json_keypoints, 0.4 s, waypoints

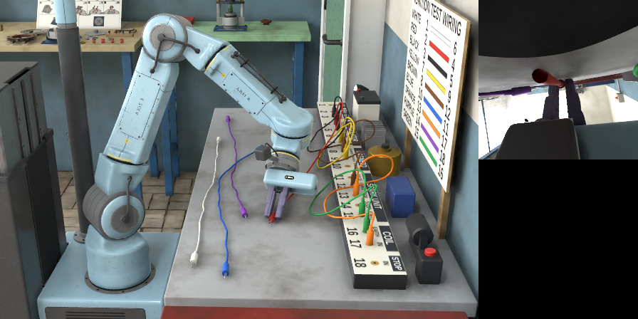R 419 -157 14, -22 -71 -67, 96 -29 0, 10. Base. Camera 412 -1302 597, -5 92 -38, 100 4 -1
{"arm": {"points": [444.8, -70.9, 94.1, 404.3, -152.2, 14.2, 433.2, -161.0, 14.2]}, "base": [0.0, 0.0, 0.000]}

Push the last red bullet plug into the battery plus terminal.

{"arm": {"points": [444.4, -60.3, 169.8, 411.6, -133.9, 80.3, 430.2, -141.1, 81.6]}, "base": [0.0, 0.1, 0.000]}
